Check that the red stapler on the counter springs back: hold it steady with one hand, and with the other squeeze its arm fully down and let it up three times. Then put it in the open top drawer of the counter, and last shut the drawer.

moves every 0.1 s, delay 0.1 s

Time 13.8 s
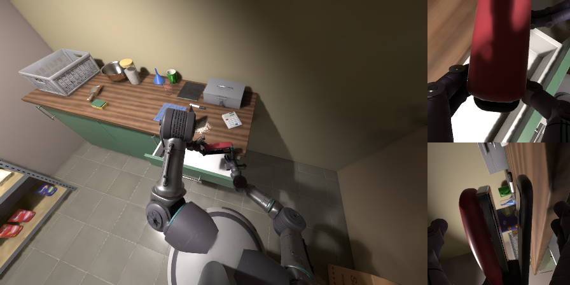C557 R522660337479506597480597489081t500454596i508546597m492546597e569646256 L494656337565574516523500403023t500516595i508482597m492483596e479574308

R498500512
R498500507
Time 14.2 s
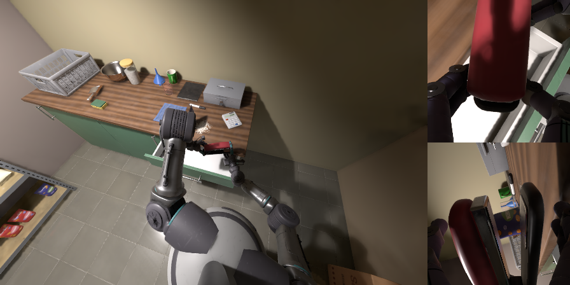C557 R521660342479506598480597489081t500454596i508546597m492546597e564646258 L494656337565574516523500403023t500516595i508482597m492483596e479574308

hold
Rt500504500i500496500m500496500
Rt500506500i500495500m500495500 Li500531481m500529486
Rt500505500i500495500m500495500
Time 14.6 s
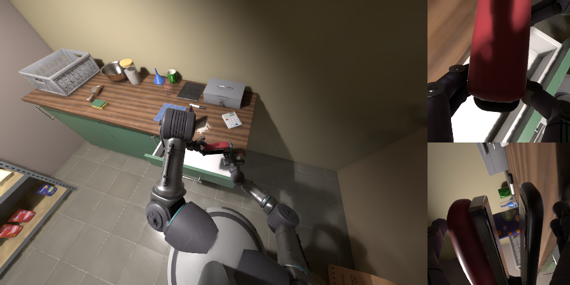C557 R520660342479506598480597489078t500455596i508544597m492544597e564646258 L494656337565574516523500403023t500516595i508482597m492483596e479574308

Rt500503500i500496500m500496500
Rt500502500i500495500m500495500
hold
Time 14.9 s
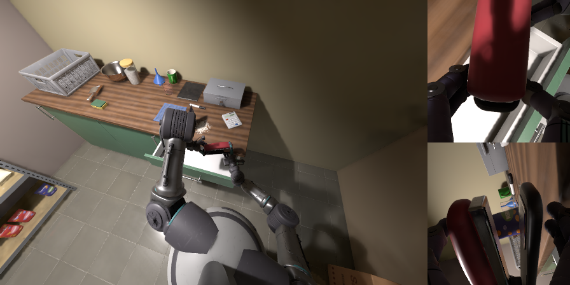C557 R520660342479506598480597489070t500459596i508540597m492540597e564646258 L494656337565574516523500403023t500516595i508482597m492483596e479574309

Rt500502500i500495500m500495500
Rt500503500i500495500m500495500
Rt500503500i500495500m500495500
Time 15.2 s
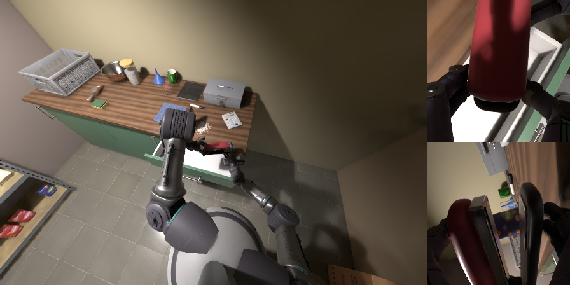C557 R520660342479506598480597489065t500461596i508537597m492537597e564646258 L494656337565574516523500403023t500516595i508482597m492483596e479574309

Rt500503500i500495500m500495500
Rt500503500i500495500m500495500
